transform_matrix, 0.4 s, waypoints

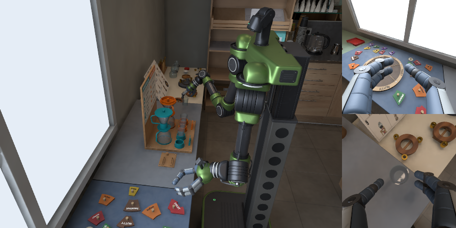R 418 -623 98, 35 -36 -87, -72 -70 0, 66, tips 0 -42 145, 12 41 147, -12 41 147. L 356 550 316, 85 40 -34, 43 -90 0, 24, tips 0 21 145, 12 -20 146, -12 -21 147. Base. Camera 277 1261 1075, 12 -85 -52, -99 -14 -1
right matrix: 0.603 -0.718 0.348 0.418 -0.621 -0.696 -0.361 -0.623 0.501 0.001 -0.865 0.098; gripper: 0.066; thumb: 0.000 -0.042 0.145; index: 0.012 0.041 0.147; middle: -0.012 0.041 0.147
left matrix: 0.311 0.428 0.849 0.356 0.143 -0.904 0.403 0.550 0.940 -0.004 -0.342 0.316; gripper: 0.024; thumb: 0.000 0.021 0.145; index: 0.012 -0.020 0.146; middle: -0.012 -0.021 0.147
base: 0.000 0.000 0.000

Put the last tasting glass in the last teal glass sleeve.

right matrix: 0.602 -0.718 0.350 0.429 -0.622 -0.697 -0.357 -0.636 0.500 -0.003 -0.866 0.058; gripper: 0.056; thumb: 0.000 -0.034 0.145; index: 0.012 0.035 0.146; middle: -0.012 0.036 0.146
left matrix: 0.310 0.425 0.850 0.356 0.149 -0.905 0.399 0.550 0.939 0.003 -0.344 0.316; index: 0.012 -0.019 0.146
base: 0.000 0.000 0.001
